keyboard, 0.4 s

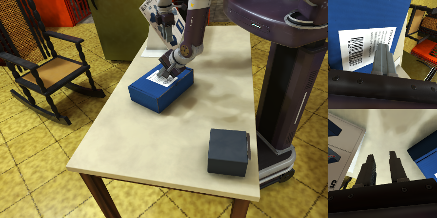R -33 493 1078, 0 100 0, 37 0 -93, 29. L -71 539 841, -56 70 45, -55 -71 44, 0. Base. Camera 634, -7 66 75, 99 11 0

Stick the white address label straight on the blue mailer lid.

L> a11 f8 w9
